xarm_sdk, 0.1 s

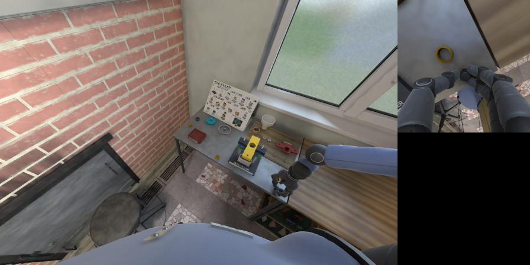R 425 -472 809, 0 0 -100, -93 -37 0, 12, tips 0 -18 176, 15 16 178, -15 16 178. Base. Head 2 50. Camera 131 -7 1669, 64 3 -77, 4 -100 -1
arm.set_servo_cartesian([424.8, -472.4, 808.5, -179.9, -0.1, -68.2])
arm.set_gripper_position(64)
arm.move_thumb(0.0, -17.9, 176.1)
arm.move_index(15.2, 16.4, 178.2)
arm.move_middle(-15.2, 16.0, 178.2)
base.move(0.0, 0.0, 0.0)
head.move(2.0, 50.0)

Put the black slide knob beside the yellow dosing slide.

arm.set_servo_cartesian([425.7, -472.4, 815.0, -180.0, -0.2, -68.2])
arm.set_gripper_position(0)
arm.move_thumb(0.0, -5.4, 171.2)
arm.move_index(15.2, 5.5, 174.2)
arm.move_middle(-15.2, 5.1, 174.2)
